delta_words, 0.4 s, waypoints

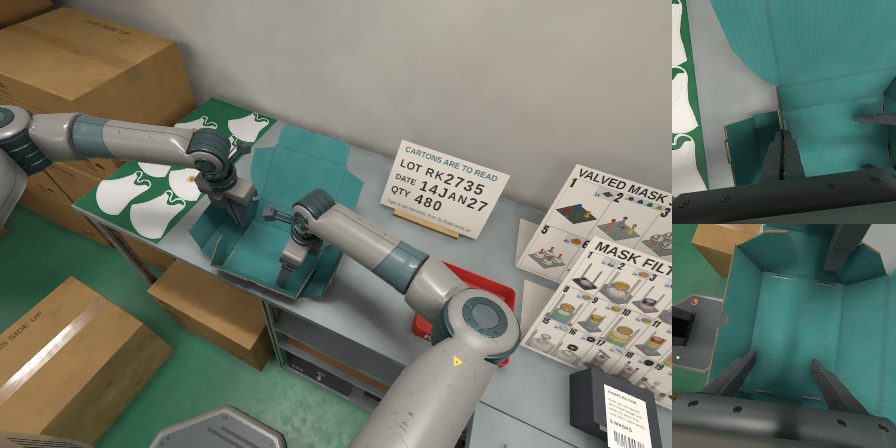R -67 733 412, -23 97 9, 35 0 94, 99. L -205 688 517, 5 99 11, 93 -1 -37, 3. Base. Camera 750, 6 80 60, 100 -7 0

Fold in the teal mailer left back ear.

R right 2 down 14 away 1 cw 1 open 1 L left 8 down 31 near 18 tipaway 3 tipright 1 open 2 B500500500
